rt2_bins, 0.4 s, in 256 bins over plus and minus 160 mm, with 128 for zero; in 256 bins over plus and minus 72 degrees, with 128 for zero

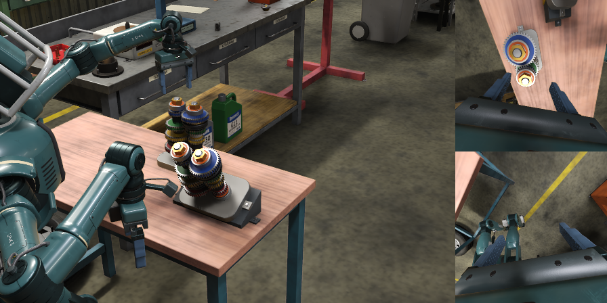R 279 -348 224, -1 0 -100, 0 -100 0, 110. L 553 355 286, 0 0 -100, -98 -19 0, 79. Base. Camera 150 -1395 985, 27 84 -46, 95 -32 -2

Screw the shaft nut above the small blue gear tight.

0 128 128 128 128 128 128 0 119 72 144 128 128 128 46 128 128 128
